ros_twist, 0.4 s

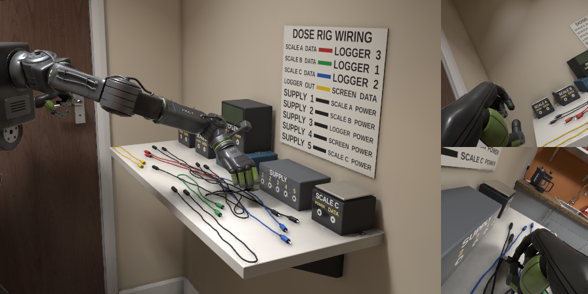R 89 -835 36, 0 -28 -96, -70 -69 20, 0, tips 18 36 106, 18 56 109, 7 45 63, -10 43 56, -22 42 51. L 408 -64 169, 40 -71 -59, -42 43 -80, 9, tips 18 -30 106, 17 -65 108, 6 -43 74, -10 -40 66, -22 -39 60. Base. Camera -1178 -1131 504, 93 28 -25, 29 -96 1

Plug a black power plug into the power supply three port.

right_twist: {linear: {x: 0.056, y: -0.080, z: -0.016}, angular: {x: 0.00, y: 0.00, z: 0.05}}
right_gripper: {position: 0.000}
right_thumb: {thumb_x: 0.000, thumb_y: 0.000, thumb_z: 0.000}
right_index: {index_x: 0.000, index_y: 0.000, index_z: 0.000}
right_middle: {middle_x: 0.000, middle_y: 0.000, middle_z: 0.000}
right_ring: {ring_x: 0.000, ring_y: 0.000, ring_z: 0.000}
right_little: {little_x: 0.000, little_y: 0.000, little_z: 0.000}
left_twist: {linear: {x: 0.000, y: 0.000, z: 0.000}, angular: {x: 0.00, y: 0.00, z: 0.00}}
left_gripper: {position: 0.009}
left_thumb: {thumb_x: 0.000, thumb_y: 0.000, thumb_z: 0.000}
left_index: {index_x: 0.000, index_y: 0.000, index_z: 0.000}
left_middle: {middle_x: 0.000, middle_y: 0.000, middle_z: 0.000}
left_ring: {ring_x: 0.000, ring_y: 0.000, ring_z: 0.000}
left_little: {little_x: 0.000, little_y: 0.000, little_z: 0.000}
cmd_vel: {linear: {x: 0.000, y: 0.000}, angular: {z: 0.000}}
